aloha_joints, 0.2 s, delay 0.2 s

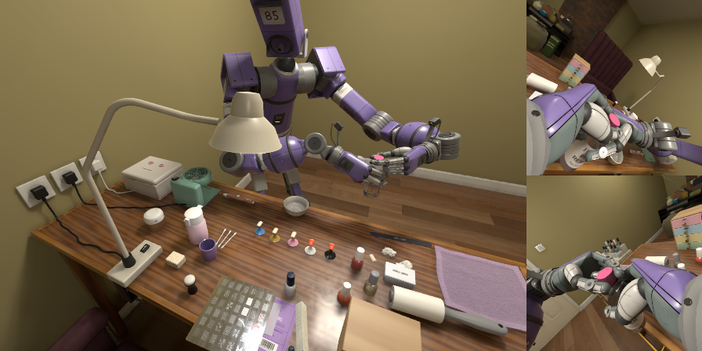R joints 72 19 -55 107 16 -50 104, 561 126 177, 16 88 -46, 98 -18 -1, 22, tips 16 27 123, 24 60 123, 4 68 124, -10 43 55. L joints 82 27 -24 61 116 -90 5, 551 101 232, -64 -74 -21, -76 65 0, 5, tips 15 -33 125, 15 -62 126, 6 -44 74, -10 -40 66. Torso joints 340. Camera 1048 -423 590, -80 27 -53, 33 94 -2
[1.423, 0.477, -0.415, 1.066, 2.033, -1.571, 0.094, 0.05, 0.015, -0.033, 0.125, 0.015, -0.062, 0.126, 0.006, -0.044, 0.074, -0.010, -0.040, 0.066, 1.265, 0.326, -0.955, 1.874, 0.271, -0.875, 1.807, 0.23, 0.016, 0.027, 0.123, 0.024, 0.060, 0.123, 0.004, 0.068, 0.124, -0.010, 0.043, 0.055, 0.340]

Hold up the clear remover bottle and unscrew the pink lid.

[1.418, 0.476, -0.416, 1.074, 2.034, -1.570, 0.097, 0.00, 0.022, -0.079, 0.096, 0.026, -0.014, 0.094, 0.006, -0.044, 0.069, -0.010, -0.040, 0.062, 1.273, 0.324, -0.957, 1.867, 0.283, -0.879, 1.803, 0.08, 0.021, 0.069, 0.102, 0.020, 0.044, 0.117, 0.005, 0.045, 0.113, -0.010, 0.043, 0.057, 0.340]
